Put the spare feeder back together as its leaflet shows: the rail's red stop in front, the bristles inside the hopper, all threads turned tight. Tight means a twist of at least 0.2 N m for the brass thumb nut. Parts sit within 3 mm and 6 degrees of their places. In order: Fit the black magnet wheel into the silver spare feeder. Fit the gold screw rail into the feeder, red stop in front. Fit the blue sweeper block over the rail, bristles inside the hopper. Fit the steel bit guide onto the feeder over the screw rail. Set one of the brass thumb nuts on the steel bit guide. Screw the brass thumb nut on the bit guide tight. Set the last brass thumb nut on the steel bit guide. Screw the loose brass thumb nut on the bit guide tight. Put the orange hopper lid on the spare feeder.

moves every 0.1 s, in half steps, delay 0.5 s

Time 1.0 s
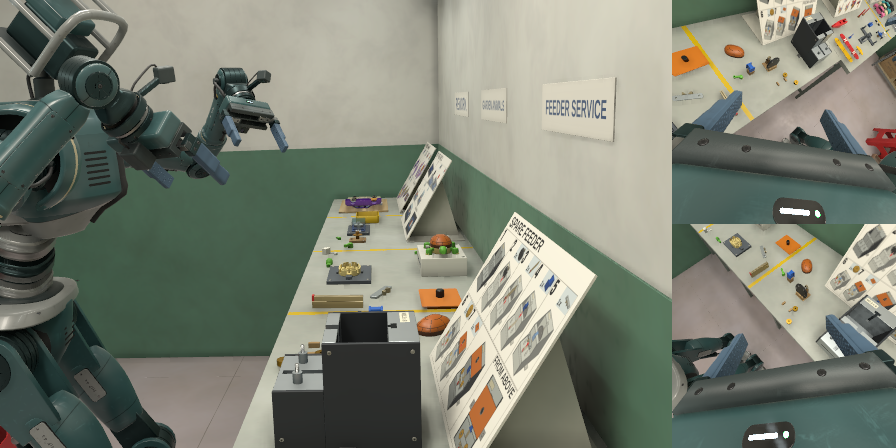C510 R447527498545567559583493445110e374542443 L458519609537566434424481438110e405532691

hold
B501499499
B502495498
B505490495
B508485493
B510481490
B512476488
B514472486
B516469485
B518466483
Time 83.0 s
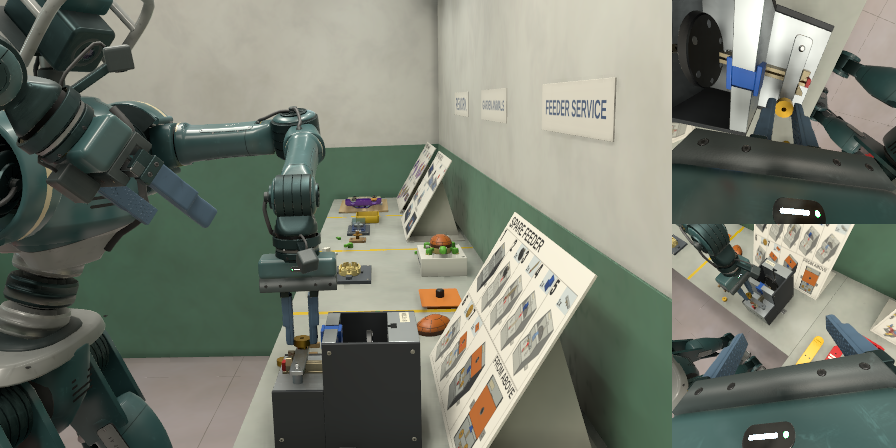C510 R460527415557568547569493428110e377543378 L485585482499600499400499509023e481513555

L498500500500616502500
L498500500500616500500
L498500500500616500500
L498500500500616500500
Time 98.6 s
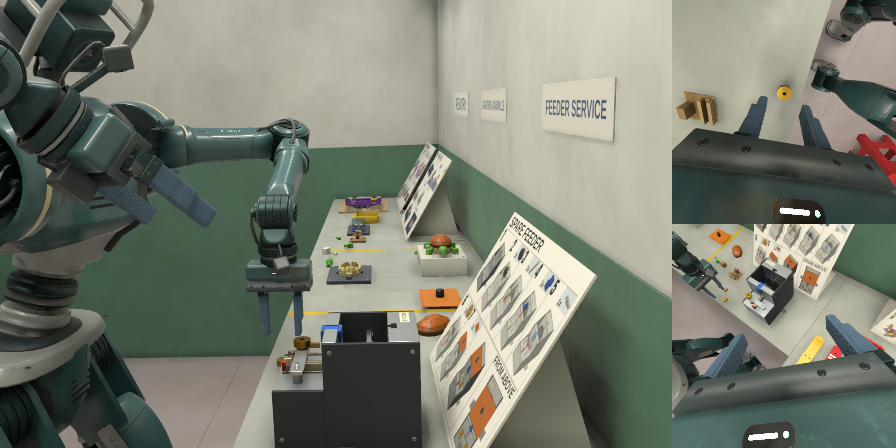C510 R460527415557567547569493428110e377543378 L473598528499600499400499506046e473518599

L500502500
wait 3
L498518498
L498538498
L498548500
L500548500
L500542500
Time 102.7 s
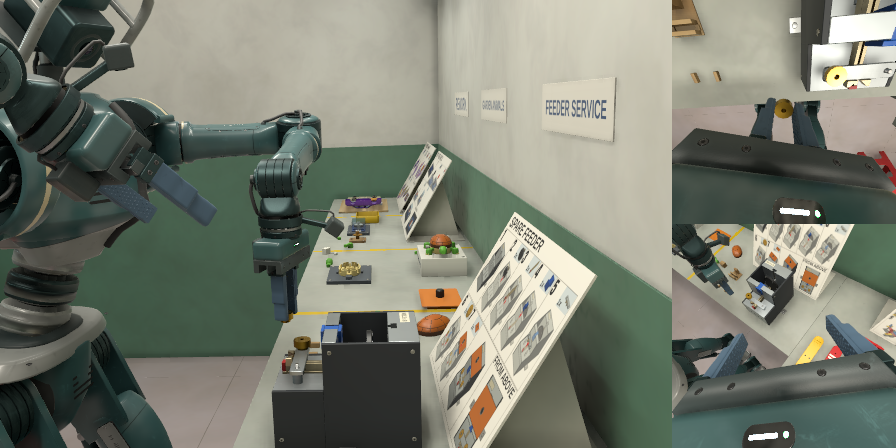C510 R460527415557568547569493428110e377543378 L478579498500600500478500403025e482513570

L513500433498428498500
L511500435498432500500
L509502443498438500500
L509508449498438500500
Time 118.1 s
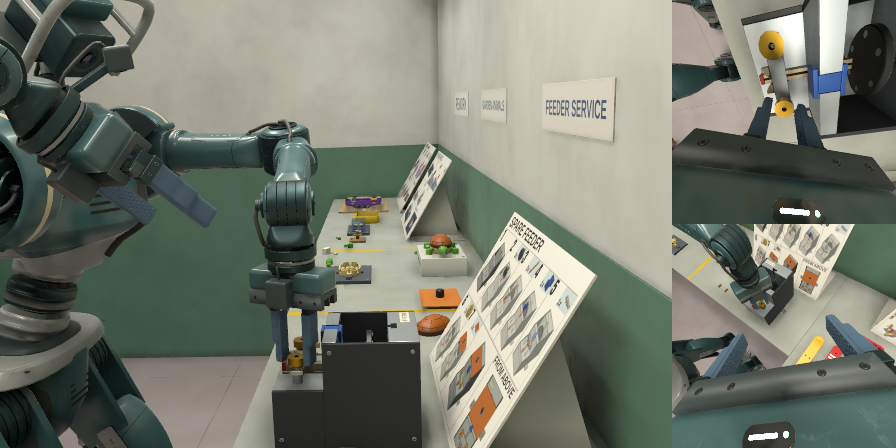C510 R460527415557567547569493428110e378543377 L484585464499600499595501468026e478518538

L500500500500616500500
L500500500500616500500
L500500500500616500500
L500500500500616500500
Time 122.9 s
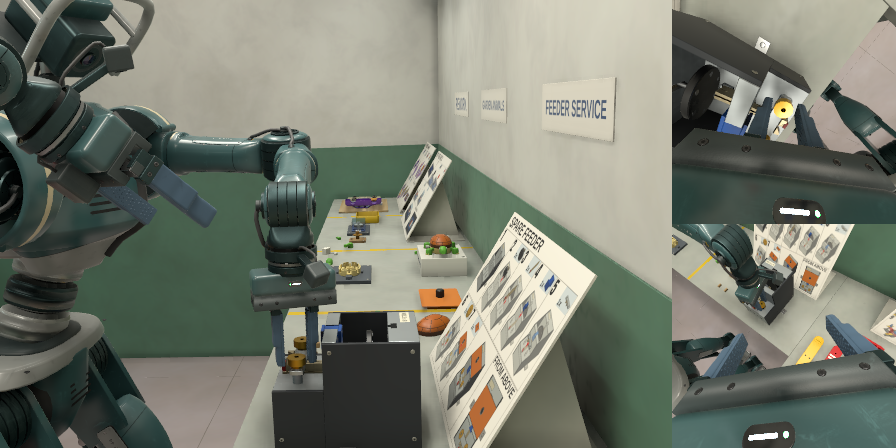C510 R460527415557568547569493428110e378543377 L484585464498600499410498457032e478521538

L500500500500384500500
L500500500502382500500
L500498500502384500500
L500500500500386500500
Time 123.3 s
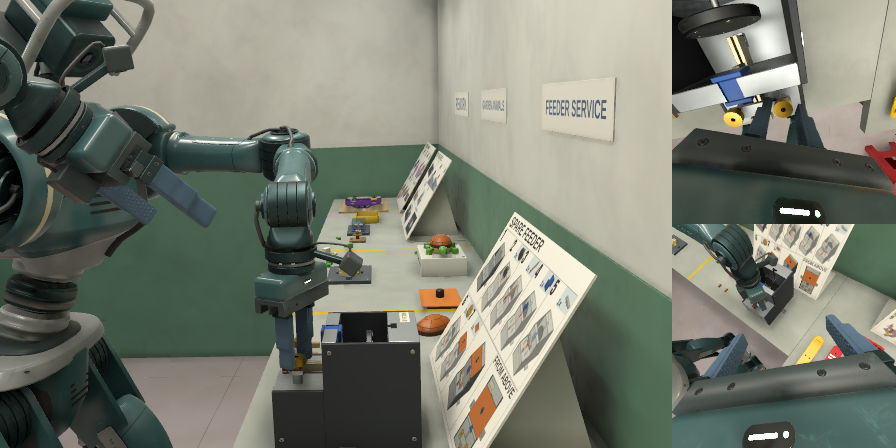C510 R460527415557567547569493428110e378543377 L484585464498600499470499405032e478520538

L500500500500386500500
L500500500500398500485
L500500500500474500500
L500500500500560500500
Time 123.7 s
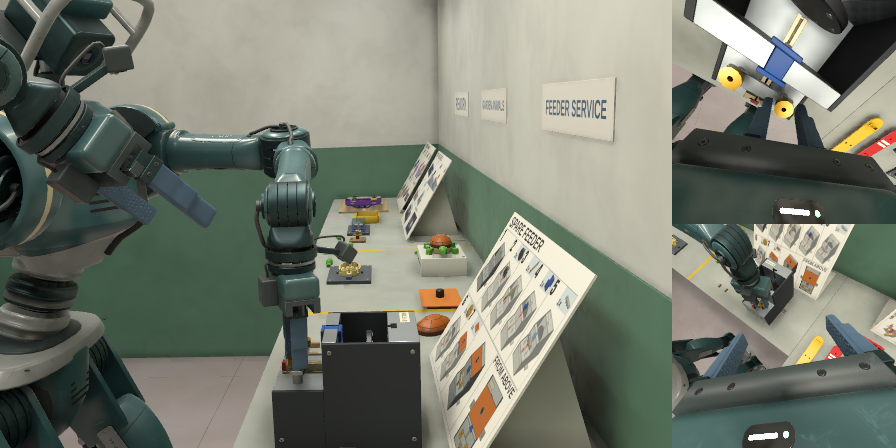C510 R460527415557568547569493428110e377543377 L484585464498600499550500413032e478519538

L500500500500606500500
L500500500500614500500
L500500500500614500500
L500500500500618500500
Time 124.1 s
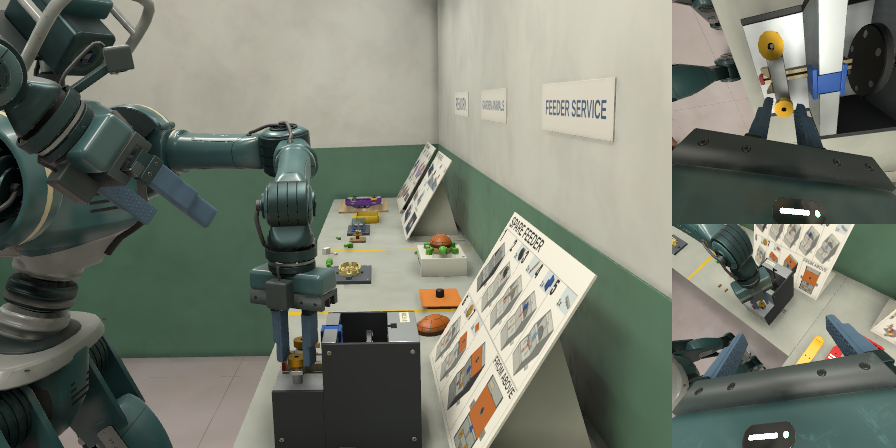C510 R460527415557568547569493428110e377543377 L484585464498600499595501468025e478518538

L500500500500616500500
L500500500500616500500
L500500500500616500500
L500500500500616500500
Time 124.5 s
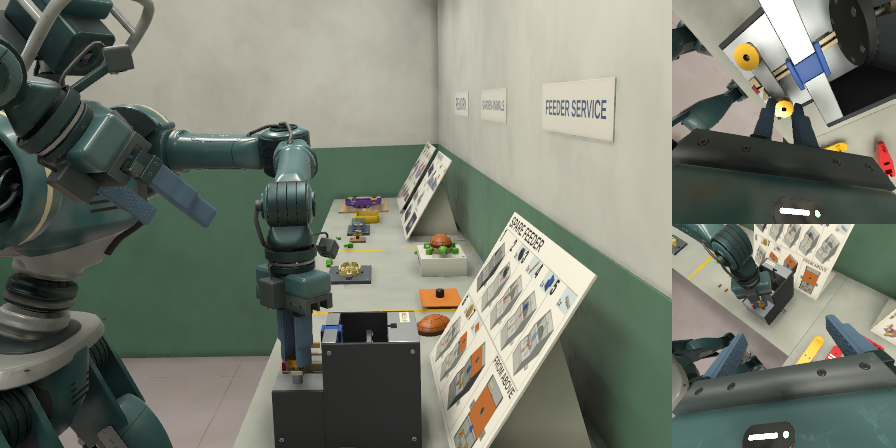C510 R460527415557568547569493428110e377543377 L484585464498600499551500414024e478519538

L500500498500618500500
L500500498500614500500
L500500498500616502500
L500500498498616502500
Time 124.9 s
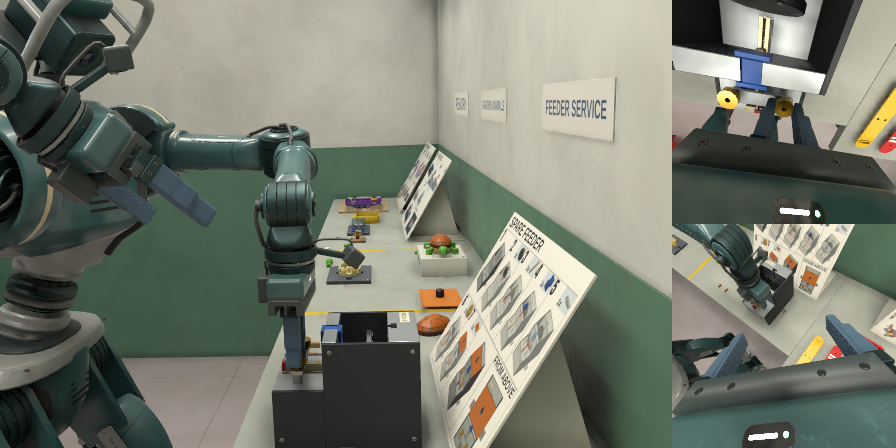C510 R460527415557568547569493428110e377543377 L484585464499600499471499404024e478519538

L500500498498614502500
L500500498498616500500
L500500498500616500500
L498500498500616500500
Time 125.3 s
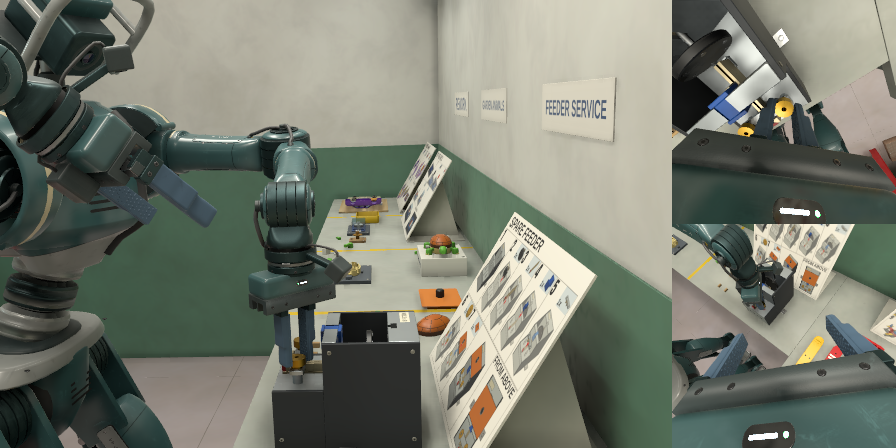C510 R460527415557568547569493428110e377543377 L484585464499600500410499456024e478520538

L498500498498616500500
L498500498498616502500
L498500498500616502500
L498500498500616500500
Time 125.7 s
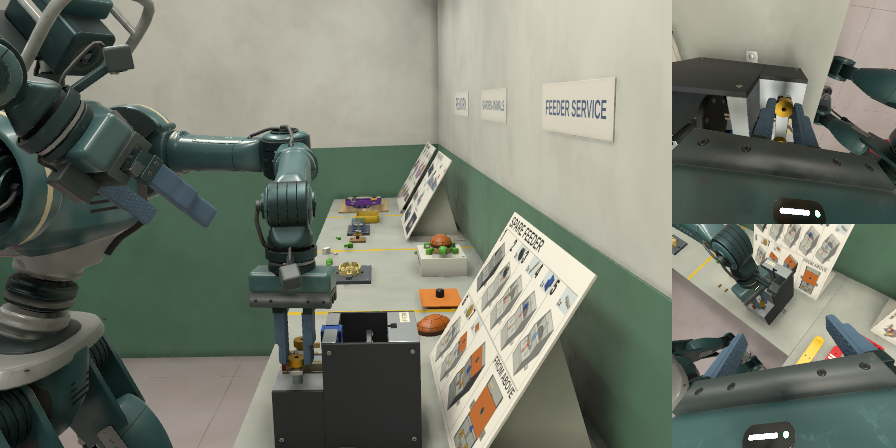C510 R460527415557568547569493428110e377543377 L484585464499600499407499536023e478520538

L498500498500616500500
L498500498500616500500
L498500500500614500500
L498500500500616502500
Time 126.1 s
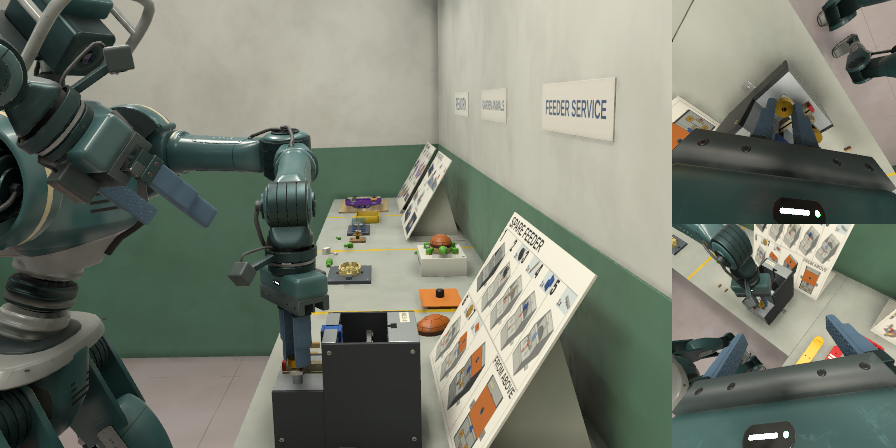C510 R460527415557568547569493428110e377543377 L484585464498600499463500593023e478521538

L498500500500616502500
L498500500500610500500
L498500500500570500500
L498500500500528500500
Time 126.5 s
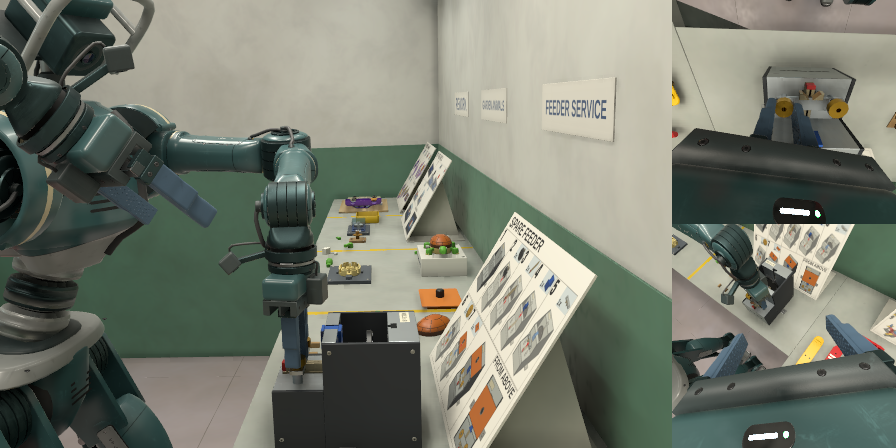C510 R460527415557568547569493428110e377543377 L484585464499600499543501590023e478521538

hold
hold
L498500500500456500510
L498500500500414500509
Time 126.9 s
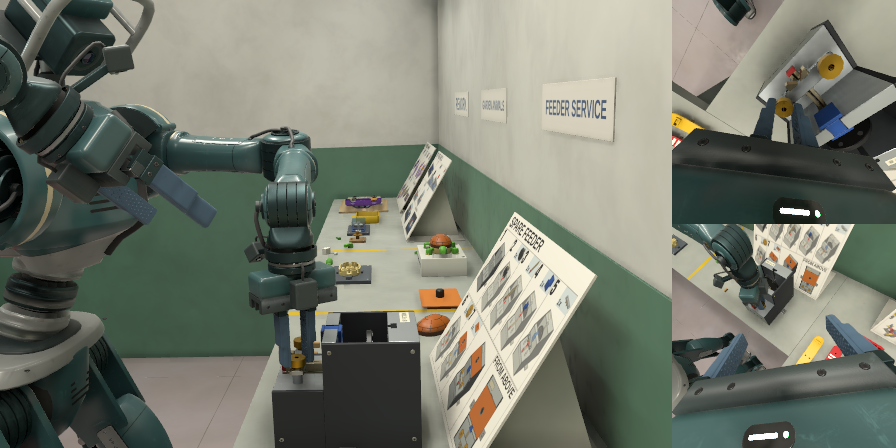C510 R460527415557568547569493428110e377543377 L484585464499600499594501534023e478521538

L500500500500394500500
L502500500500394500500
L502500500500394500500
L500500500500394500500
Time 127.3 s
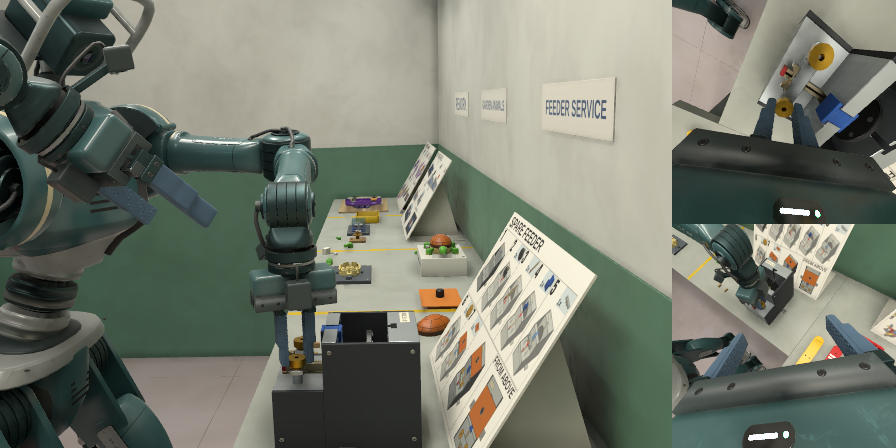C510 R460527415557568547569493428110e377543377 L484585464499600499595501531023e478521538

L500500500500394500500
L500500500500394500500
L500500500500392500500
L500500500500392500500
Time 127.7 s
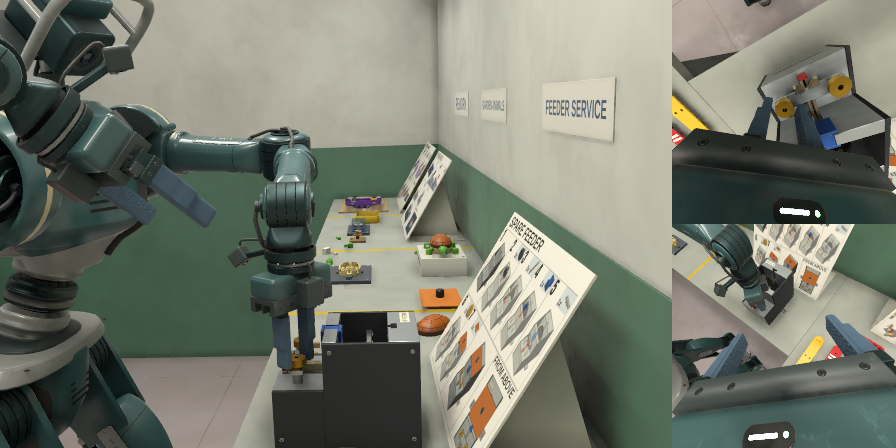C510 R460527415557568547569493428110e377543377 L484585464498600499549501587032e478521538

L500500500500394500500
L502500502500394500500
L502500500500394500500
L500500500500392500500
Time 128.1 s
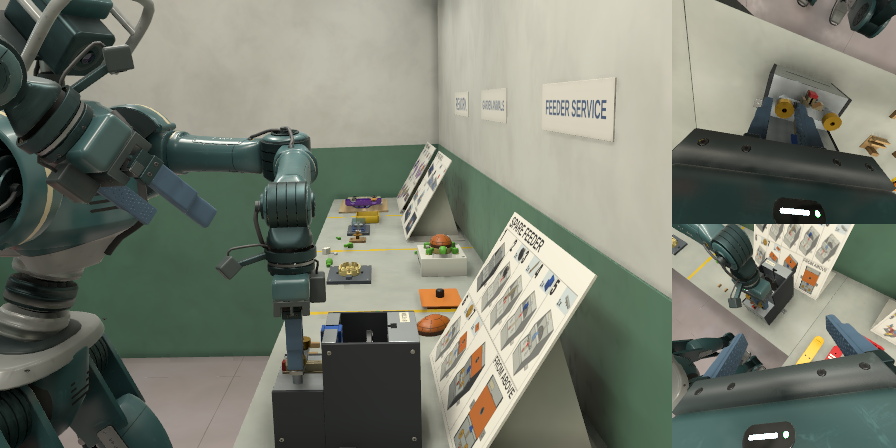C510 R460527415557568547569493428110e377543377 L484585464498600499475500597032e478521538

L498500500500392500500
L500500500500394500500
L500500500500396500500
L500500500502394500500
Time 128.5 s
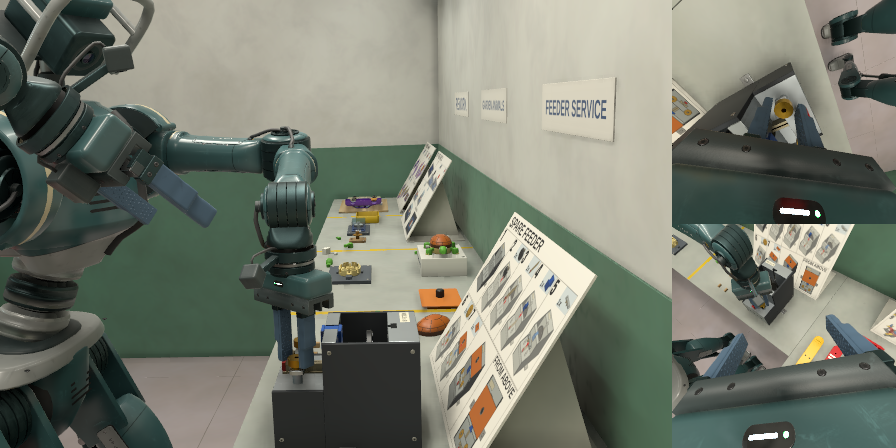C510 R460527415557567547569493428110e377543377 L484585464498600499421499561032e478521538

L500500500502392500500
L500500500500392500500
L500500500500392500500
L500500500500406500468
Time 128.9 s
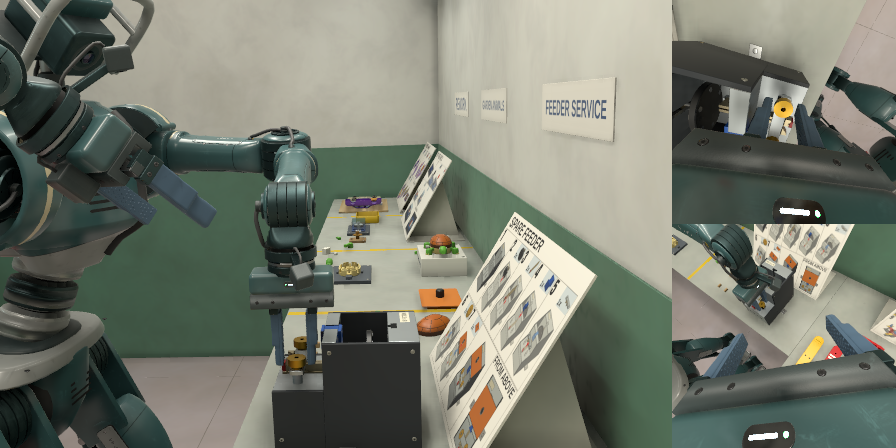C510 R460527415557568547569493428110e377543377 L484585464498600499402498480032e478521538

L500500500500476500500
L500500500500554500500
L500500498500598500500
L500500498500606500500
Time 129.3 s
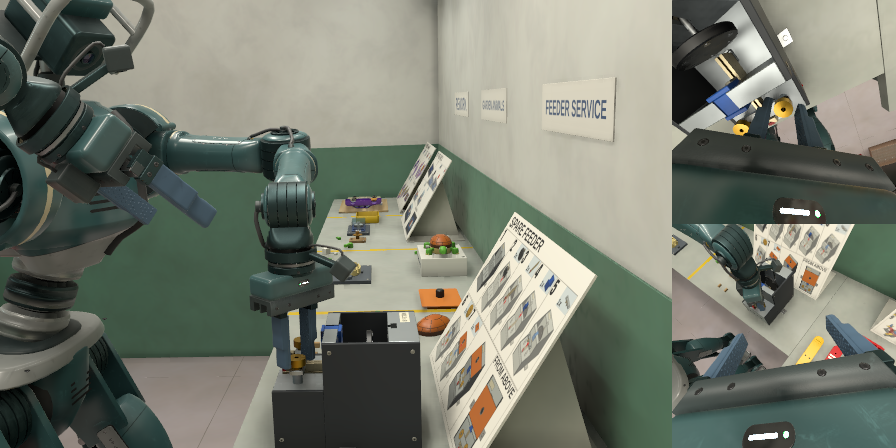C510 R460527415557567547569493428110e377543377 L484585464498600499443498418032e478521538

L500500498500604500500
L500500498500604500500
L500500498498606500500
L500500498498604500500
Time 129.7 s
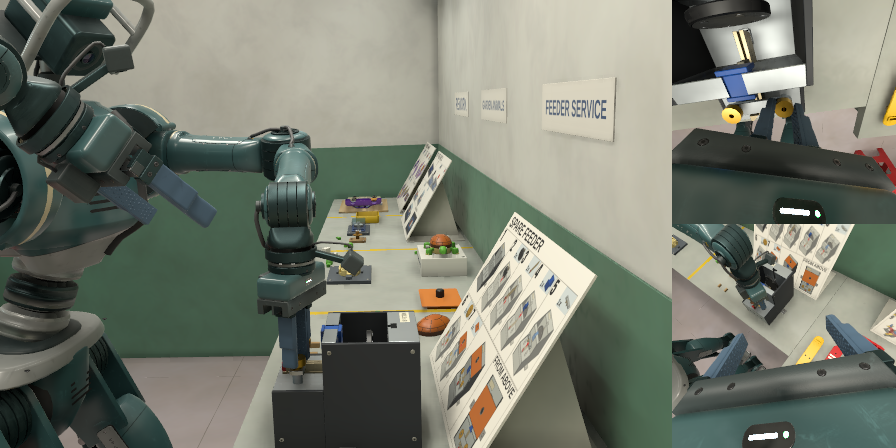C510 R460527415557568547569493428110e377543377 L484585464498600499452498412024e478521538

L500500498500606500500
L498500498500606500500
L498500498500606500500
L498500498498606502500
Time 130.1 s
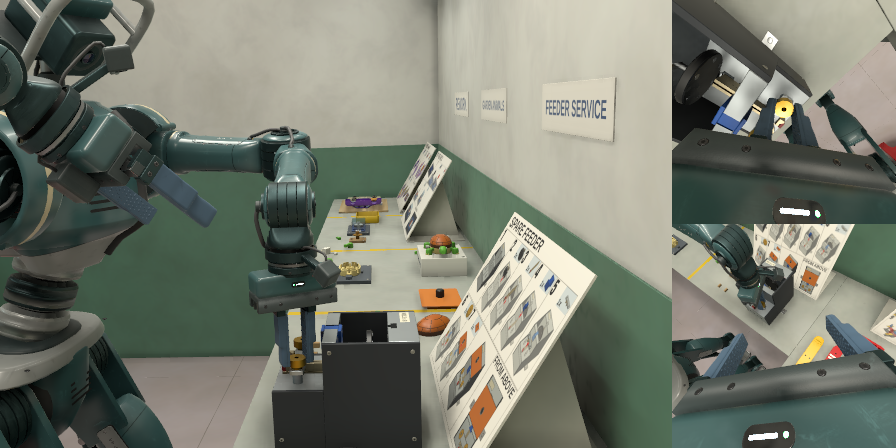C510 R460527415557568547569493428110e377543377 L484585464499600500403498477023e478521538

L498500498500604502500
L498500498500598502500
L498500498500564500500
L498500498500526500500
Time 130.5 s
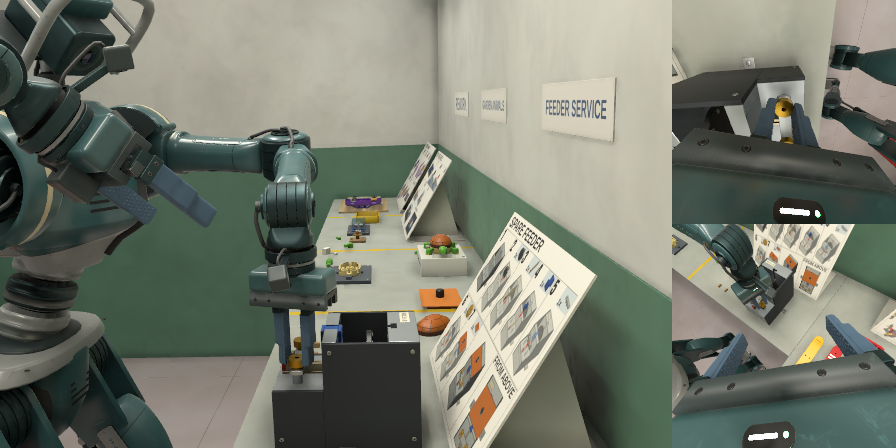C510 R460527415557568547569493428110e377543377 L484585464499600500409499542023e478521538

hold
hold
L498500498500538502500
L498500498500576502500
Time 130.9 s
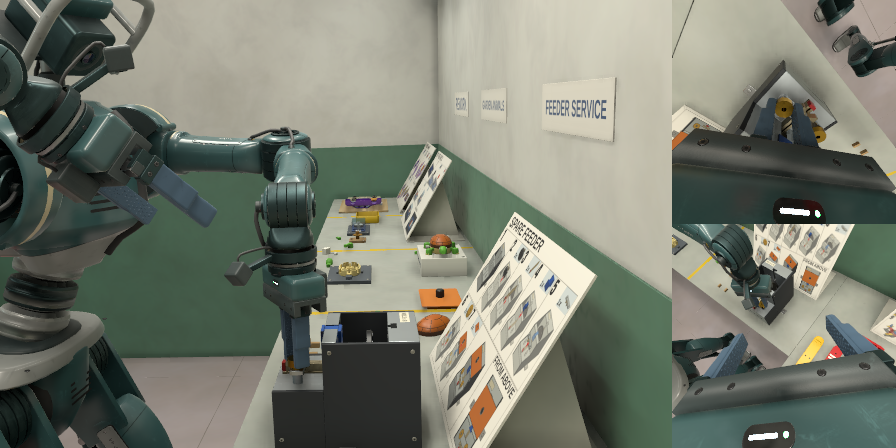C510 R460527415557568547569493428110e377543377 L484586464499600499460500592023e478521538

L498500498500596500500
L498500498500598500500
L498500498500600500500
L498500500500594502500
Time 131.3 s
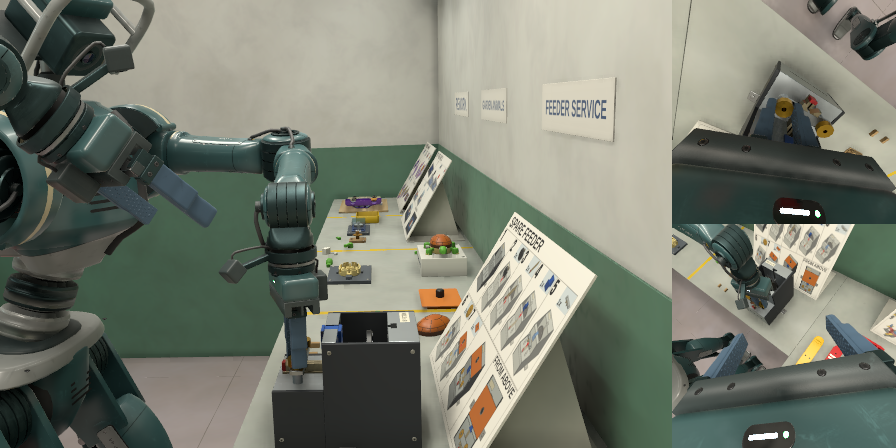C510 R460527415557568547569493428110e377543377 L484586464499600499473500596023e478521538

L498500500500562502500
hold
L500500498500508500500
hold
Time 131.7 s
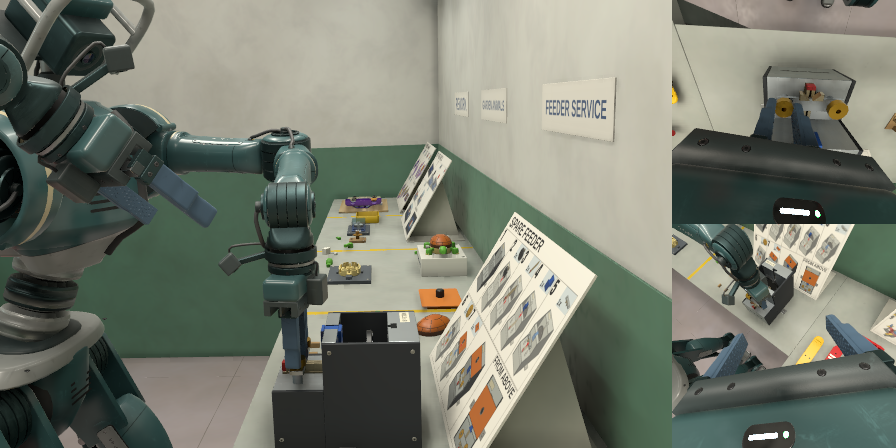C510 R460527415557568547569493428110e377543377 L484586464499600499538501592023e478521538

hold
L500500498498504500511
hold
hold
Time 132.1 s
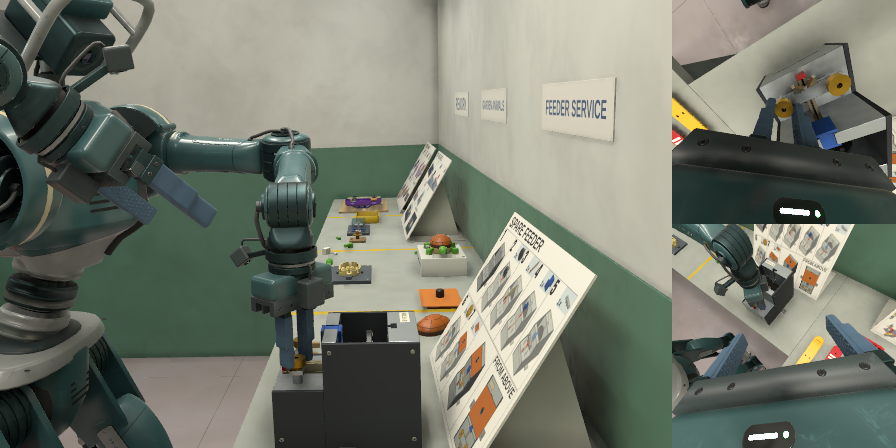C510 R460527415557568547569493428110e377543377 L484586464498600500567502574024e478521538

L500500502
L500496502
L500478500
L502454504502496500500
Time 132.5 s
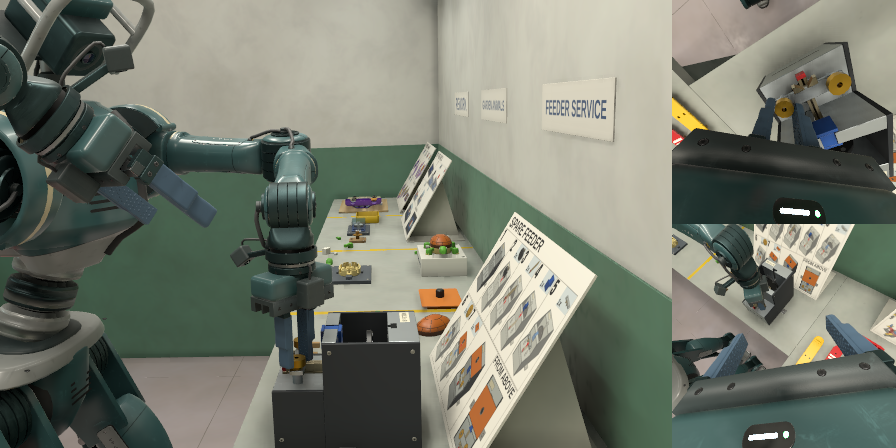C510 R460527415557568547569493428110e377543377 L484586464498600499568502573034e478521538

L509438522502484502500
L516434543504468506500
L526442569505450510500
L533456586507438514507
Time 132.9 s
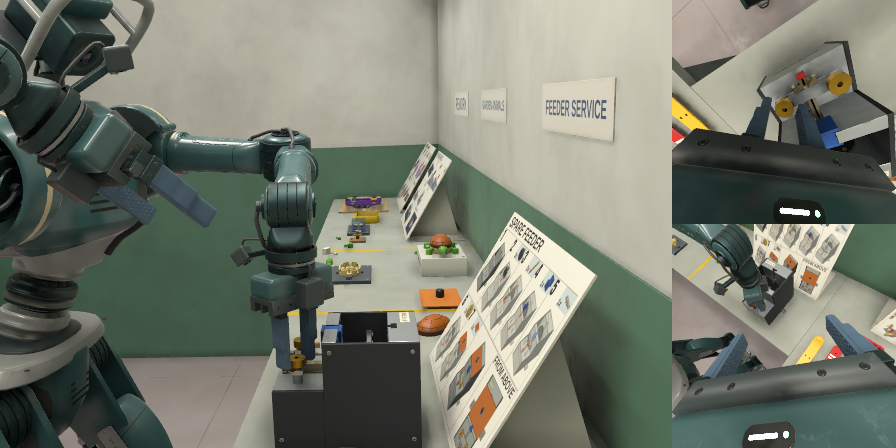C510 R460527415557568547569493428110e377543377 L484585464498600499569502573035e478521538

L537476598505432516500
L535494596503434516500
L528506585503444514500
L526512575503452512500
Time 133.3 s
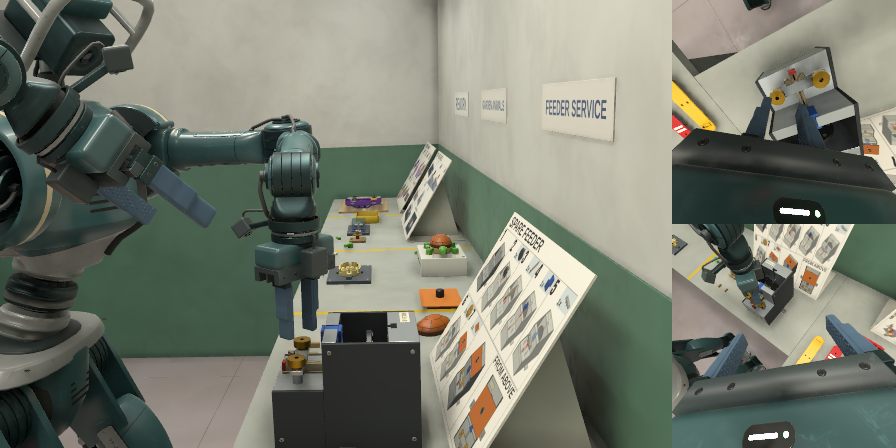C510 R460527415557567547569493428110e377543377 L486572470496600500557502582035e480514546

L528516573501452510500
L532520580499446512500
L535524590497440514500
L537524596497436514500
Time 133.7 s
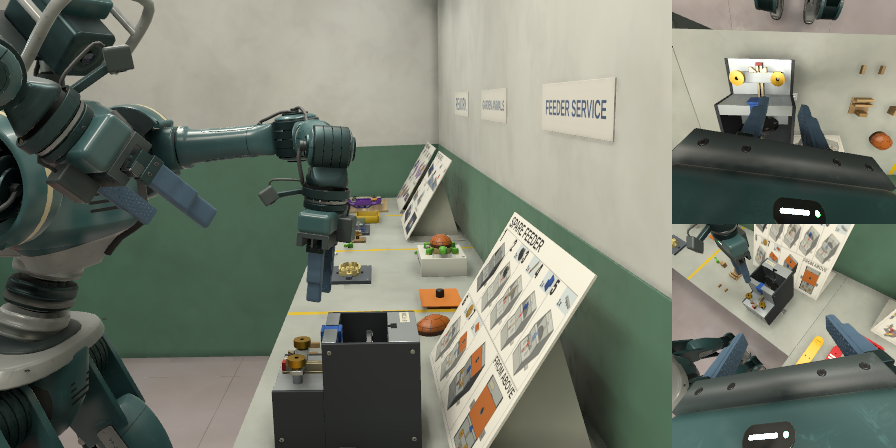C510 R460527415557567547569493428110e377543377 L493568490485599499513503599042e482514564

L537522592495438512500
L534520582495444512500e472510576
L532518570495450510500
L532516566494454508500
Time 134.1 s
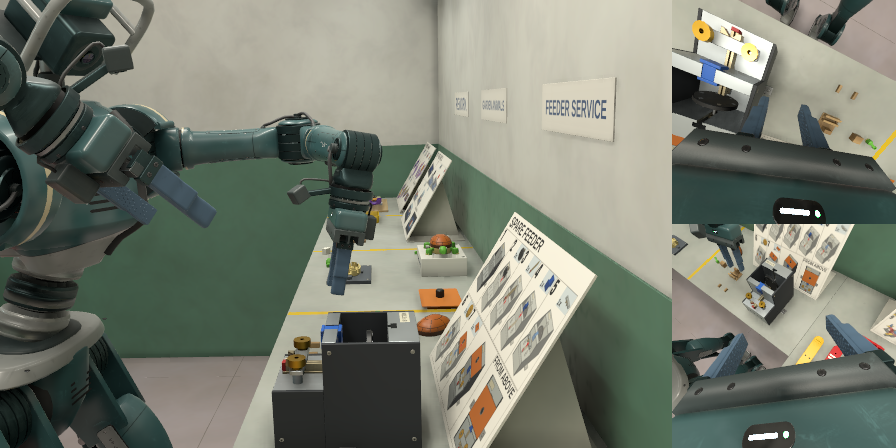C510 R460527415557567547569493428110e377543377 L499572506478597491476503597042e480518580

L534518574490448507500
L541522588488440507500
L543524596486434507500
L545522594486436507500
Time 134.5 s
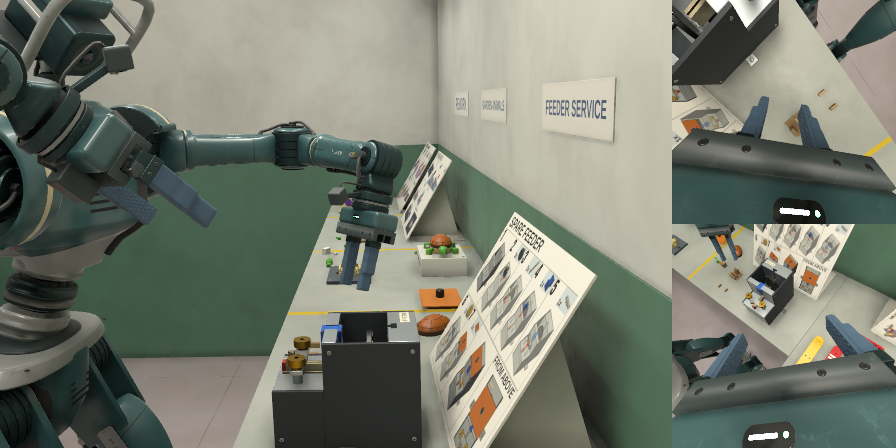C510 R460527415557567547569493428110e378543377 L507576524475594477437502578042e474521597

L538520580488444505500
L534516566490456503500
L536516568490452501500
L542520582488446501500e464502534
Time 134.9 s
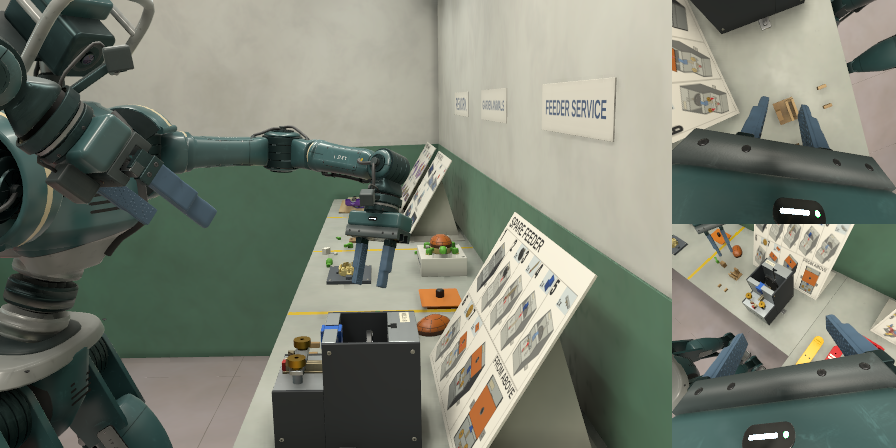C510 R460527415557567547569493428110e378543377 L513579538481591464415503553042e468523607

L547524594486438499500
L549522600486436497500
L545520592488440495500
L542518584488444495500
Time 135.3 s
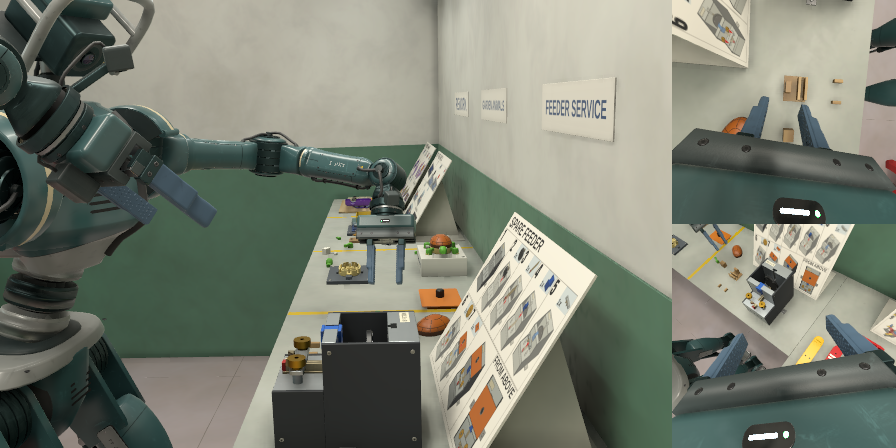C510 R460527415557567547569493428110e378543377 L522584557496587450401502510042e458527619

L540518578490450495500
L538516574492452492500
L542520584491448490500
L547522596489440491500
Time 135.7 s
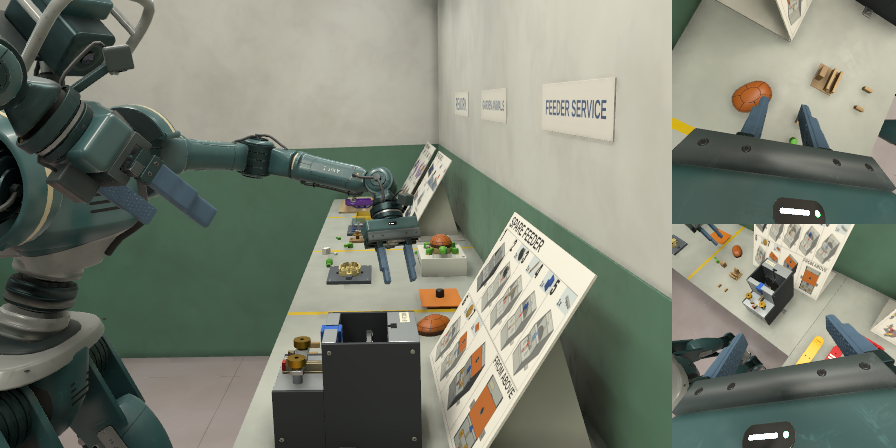C510 R460527415557567547569493428110e378543377 L532588577521581445406502467042e450528626

L545524598489440491500
L541524592491444488500
L534520576495452490500
L527514557498464492500
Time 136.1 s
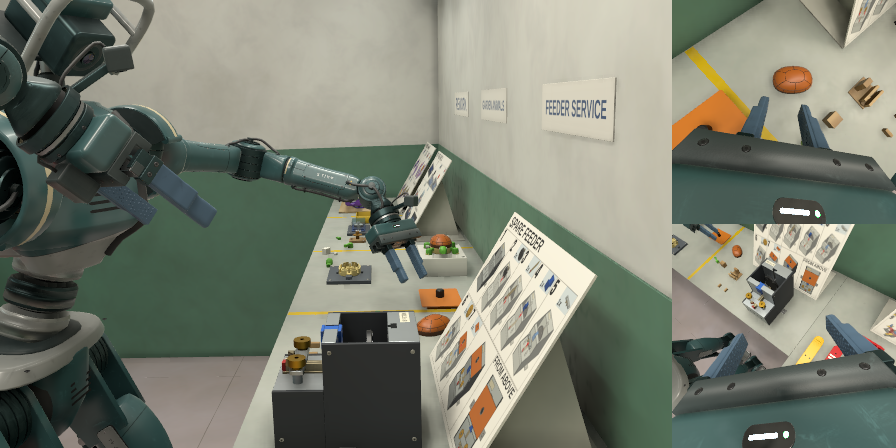C510 R460527415557567547569493428110e378543377 L540592593544576452424502435042e445530629

L516508531498480496500
hold
hold
hold
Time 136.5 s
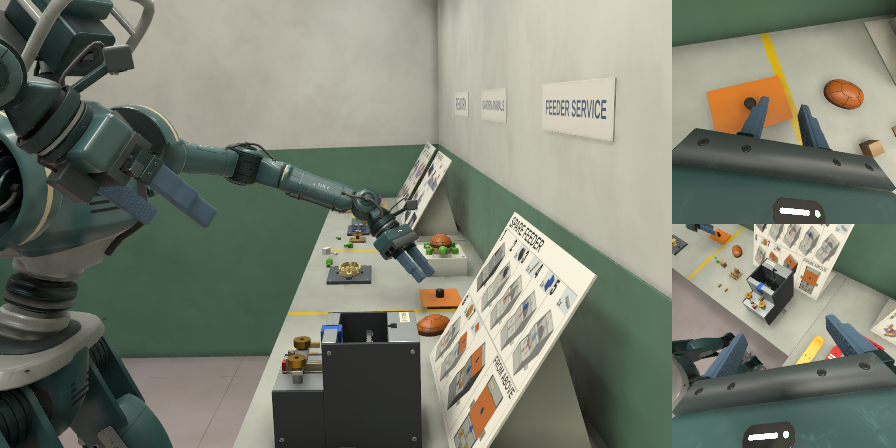C510 R460527415557567547569493428110e378543377 L548596611563570467453500412042e444532629

L508514504500498500500
L516528505500496500500
L520538499
L520536495
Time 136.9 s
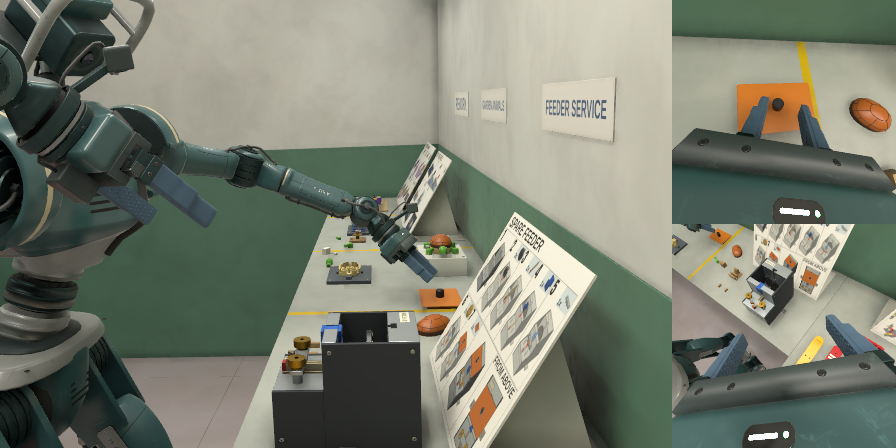C510 R460527415557567547569493428110e378543377 L552598619570567477469500405042e444533628

L516532495
L512526495
L506516498
hold
hold
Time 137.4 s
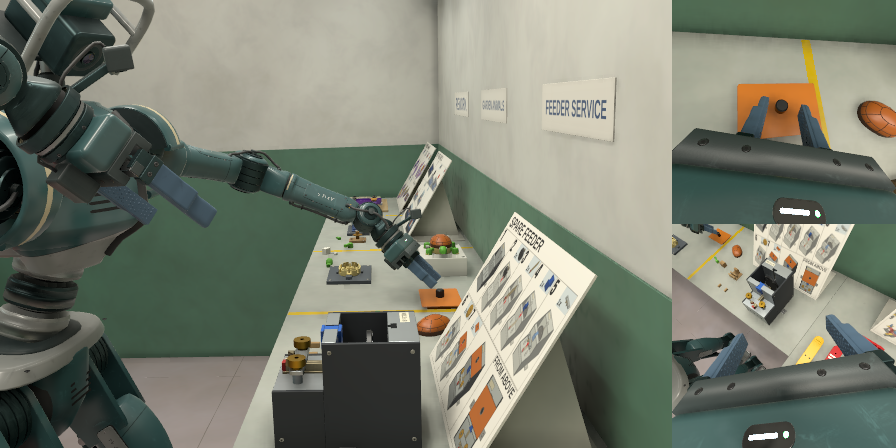C510 R460527415557568547569493428110e378543377 L555603619571567478471500404042e449538624

hold
L500498500500500500460
L500498500500500500460
L500500500500500500461
